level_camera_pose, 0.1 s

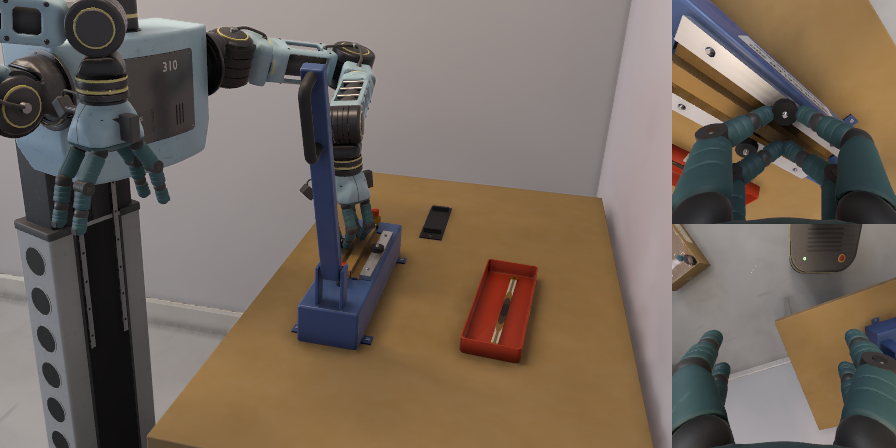R -269 336 854, 0 100 0, 57 0 82, 112, tips 19 -66 131, 19 66 131, -19 66 131, -19 -66 131. L 46 544 1254, 11 99 5, -43 0 90, 18, tips 19 17 130, 19 -16 130, -19 -6 127, -19 5 126. Base. Camera 640, 1 38 92, 100 -3 0
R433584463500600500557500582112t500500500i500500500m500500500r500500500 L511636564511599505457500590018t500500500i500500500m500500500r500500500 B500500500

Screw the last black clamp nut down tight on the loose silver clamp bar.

R433584464 L512636562512599501496500600002t500483493i500527486m500515492r500486492
